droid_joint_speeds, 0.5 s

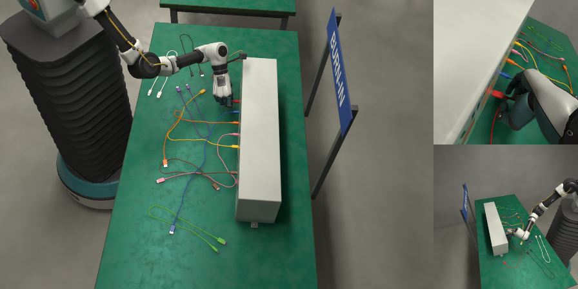R joints 2 35 71 -1 -94 144, 286 -614 40, 17 -25 -95, -82 -57 0, 8, tips 17 31 107, 18 63 108, 6 43 74, -10 40 66, -21 39 59. Torso joints 439. Base. Camera -666 -1230 1344, 47 33 -82, 62 -79 3

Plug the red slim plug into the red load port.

[0.00, 0.00, 0.00, 0.00, 0.00, 0.00, 1.00, 0.000, 0.000, 0.000, 0.003, -0.013, 0.001, 0.000, 0.000, 0.000, 0.000, 0.000, 0.000, 0.000, 0.000, 0.000, 0.000, 0.000, 0.000, 0.000]
